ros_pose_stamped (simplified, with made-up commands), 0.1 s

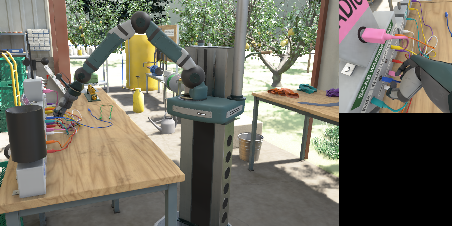R 490 -484 105, 76 1 -65, -47 -68 -56, 11, tips 18 29 107, 17 65 108, 6 44 74. Base. Camera 1286 722 482, -79 -55 -25, -57 82 1
pose: {position: {x: 0.4904, y: -0.4843, z: 0.1049}, orientation: {x: -0.833, y: 0.363, z: -0.381, w: 0.172}}
gripper: {position: 0.0108}
thumb: {thumb_x: 0.0177, thumb_y: 0.0286, thumb_z: 0.1065}
index: {index_x: 0.0175, index_y: 0.0650, index_z: 0.1077}
middle: {middle_x: 0.0065, middle_y: 0.0438, middle_z: 0.0744}
base: {forward: 0.0000, left: 0.0000, turn_left: 0.000}

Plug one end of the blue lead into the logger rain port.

pose: {position: {x: 0.5010, y: -0.4842, z: 0.0972}, orientation: {x: -0.834, y: 0.360, z: -0.381, w: 0.174}}
thumb: {thumb_x: 0.0178, thumb_y: 0.0290, thumb_z: 0.1072}
index: {index_x: 0.0172, index_y: 0.0648, index_z: 0.1075}
middle: {middle_x: 0.0064, middle_y: 0.0439, middle_z: 0.0746}
base: {forward: 0.0001, left: 0.0000, turn_left: 0.000}
